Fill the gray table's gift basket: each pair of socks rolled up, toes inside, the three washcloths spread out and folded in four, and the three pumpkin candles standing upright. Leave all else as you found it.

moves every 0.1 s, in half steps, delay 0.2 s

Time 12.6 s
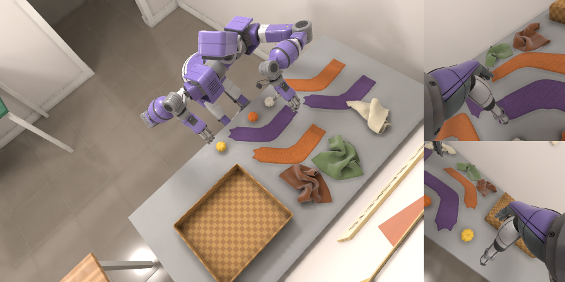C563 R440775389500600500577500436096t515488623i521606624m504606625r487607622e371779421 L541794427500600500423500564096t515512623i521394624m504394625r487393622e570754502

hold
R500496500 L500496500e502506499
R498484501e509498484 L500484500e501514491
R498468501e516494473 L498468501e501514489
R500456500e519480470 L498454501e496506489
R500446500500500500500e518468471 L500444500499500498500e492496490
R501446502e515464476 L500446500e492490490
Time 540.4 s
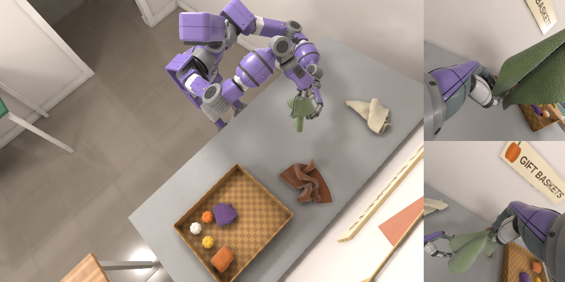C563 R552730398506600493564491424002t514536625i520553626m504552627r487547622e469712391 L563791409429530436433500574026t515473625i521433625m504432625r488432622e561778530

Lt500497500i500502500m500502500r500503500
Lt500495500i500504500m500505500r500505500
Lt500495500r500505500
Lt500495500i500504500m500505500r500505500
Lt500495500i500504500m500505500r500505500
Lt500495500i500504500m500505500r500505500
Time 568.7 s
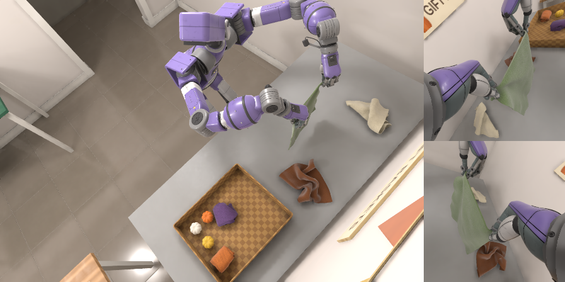C563 R544749378500600500600500500000t514539626i519551626m503550626r487547622e452731376 L580750421500600500483500598000t514459626i519446627m504447627r488453622e566726514

hold
hold
hold
hold
hold
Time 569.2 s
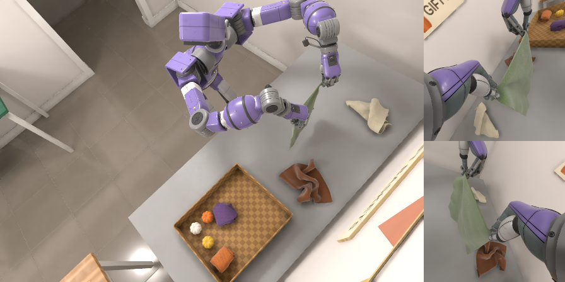C563 R544749378500600500600500500000t514539626i519551626m503550626r487547622e452731376 L580750421500600500483500598000t514459626i519446627m504447627r488453622e566726514

hold
hold
hold
hold
R500506500 L501506502
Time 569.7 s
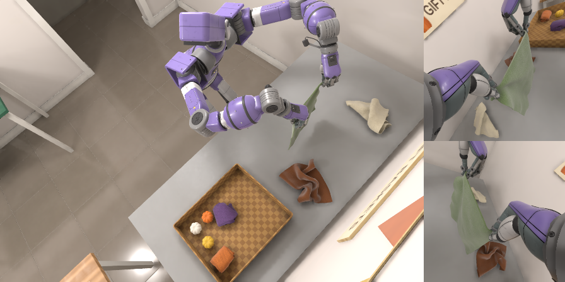C563 R544749378500600500600500500000t514539626i519551626m503550626r487547622e452731376 L580750421500600500483500598000t514459626i519446627m504447627r488453622e566726514

R500514500 L501514502
R497526499500498500500 L501524502500502500500
R497534497e487512494 L501534502
R495546497500498500500 L499544504500502500500
R496550499500496500500 L500550506500502500500
R492550503 L497548509
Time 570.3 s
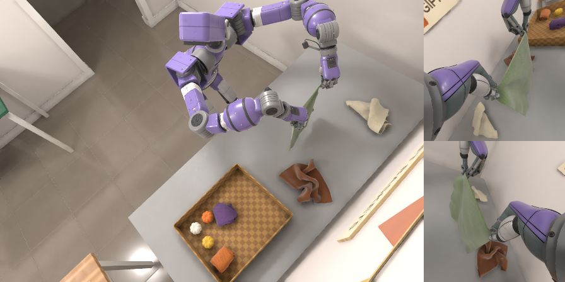C563 R543754378500600500600500501000t514539626i519551626m503550626r487547622e450733375 L580754421500600500484500599000t514459626i519446627m504447627r488453622e567728515

R487544506500498500500 L492542513498502501500
R480536511 L485536518
R476532517 L478534522500502500500
R472530522 L472530524e502508531
R468534525e465510495 L469532527e503506535
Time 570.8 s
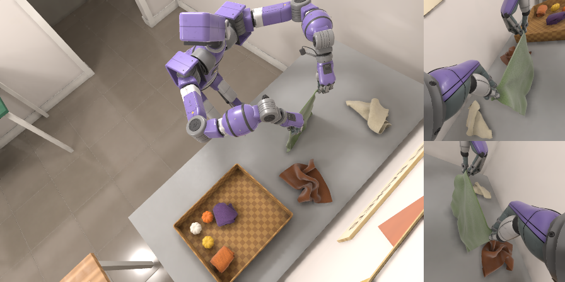C563 R541766379500600500600500503000t514539626i519551626m503550626r487547622e445739374 L578766424500600500485500599000t514459626i519446627m504447627r488453622e569735520

R465538527 L467536528
R465540527 L467538528
R465546527501498502500 L468546530
R465544529 L468546530
R465544529 L466546530
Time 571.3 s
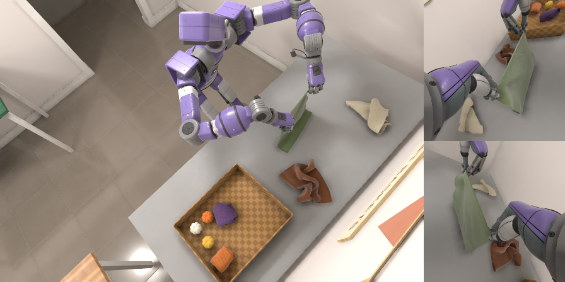C563 R533775386501600499600500503000t514539626i519551626m503550626r487547622e436743372 L570775431501600500485500599000t514459626i519446627m504447627r488453622e569738529

R465546529 L465544529
R465548529 L465546529
R465548527 L465546529
R465546527 L468546530e496512525
R465544529e469510502 L466546530
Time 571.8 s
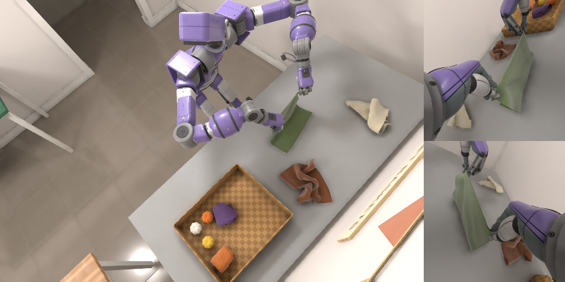C563 R524787393500600499600500504000t514539626i519551626m503550626r487547622e428748372 L561787438501600500486500599000t514459626i519446627m504447627r488453622e568743536

R465546529 L466546530
R467544528 L467546528
R465548529 L467548528
R465546529 L465546529
R465546529 L466544530
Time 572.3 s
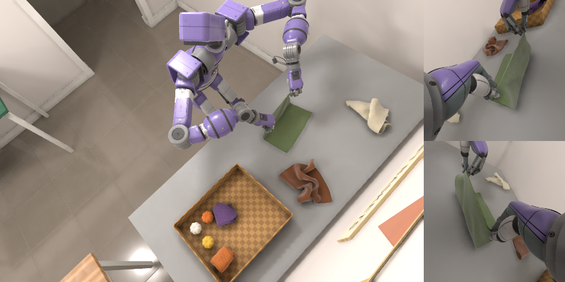C563 R515799401500600499600500503000t514539626i519551626m503550626r487547622e421751373 L552799446501600500485500599000t514459626i519446627m504447627r488453622e567747543

R465546529 L465546529
R465544529 L467544528
R467544526 L467544528
R467544526 L467544528
R468540525 L469540527
